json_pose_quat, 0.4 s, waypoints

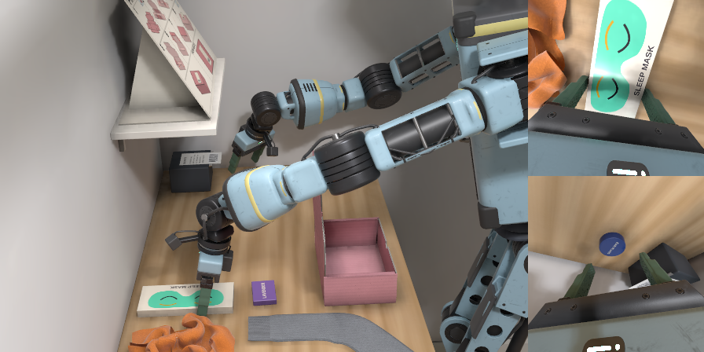R 657 -240 840, 39 -26 -88, 54 84 0, 80. L 616 333 798, 22 5 -97, 21 -98 0, 95. Base. Camera 189 1580 1716, 20 -88 -44, -98 -20 -5
{"right": {"position": [0.657, -0.240, 0.840], "rotation": [0.230, 0.273, 0.931, -0.070], "gripper": 0.080}, "left": {"position": [0.616, 0.333, 0.798], "rotation": [0.014, -0.988, -0.104, -0.111], "gripper": 0.095}, "base": [0.000, 0.000, 0.000]}

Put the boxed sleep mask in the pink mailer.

{"left": {"gripper": 0.089}}
